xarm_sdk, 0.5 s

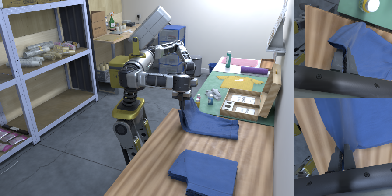R 321 22 138, 7 8 -99, 99 -13 6, 7. L 342 198 144, 4 -11 -99, 99 -11 5, 5. Base. Camera 490 -1391 893, -25 87 -44, 96 26 -3
right.set_servo_cartesian([321.4, 22.2, 138.0, 176.8, -5.3, 82.9])
right.set_gripper_position(51)
left.set_servo_cartesian([341.7, 198.1, 144.4, 177.1, 6.1, 83.6])
left.set_gripper_position(38)
base.move(0.0, 0.0, 0.0)

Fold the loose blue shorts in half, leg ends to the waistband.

right.set_servo_cartesian([321.2, 22.5, 137.5, 176.7, -5.3, 83.0])
right.set_gripper_position(44)
left.set_servo_cartesian([341.2, 198.2, 144.2, 177.1, 6.0, 83.6])
left.set_gripper_position(0)
base.move(0.0, 0.1, 0.0)
